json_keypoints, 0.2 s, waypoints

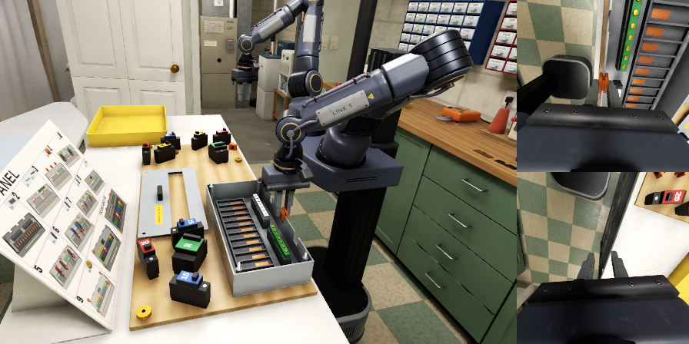R 269 -371 175, 0 0 -100, 94 35 0, 30. L 343 371 77, 0 0 -100, 100 1 0, 15. Base. Camera 613 1008 532, -27 -85 -45, -96 27 6
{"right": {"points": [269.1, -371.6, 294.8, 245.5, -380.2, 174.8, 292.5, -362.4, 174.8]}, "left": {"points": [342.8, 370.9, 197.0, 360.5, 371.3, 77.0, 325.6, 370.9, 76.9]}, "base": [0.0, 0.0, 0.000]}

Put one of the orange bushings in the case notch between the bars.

{"right": {"points": [288.9, -324.6, 283.8, 267.2, -337.3, 163.8, 310.1, -311.3, 163.8]}, "left": {"points": [342.4, 371.3, 187.2, 365.1, 371.9, 67.3, 320.2, 371.3, 67.2]}}
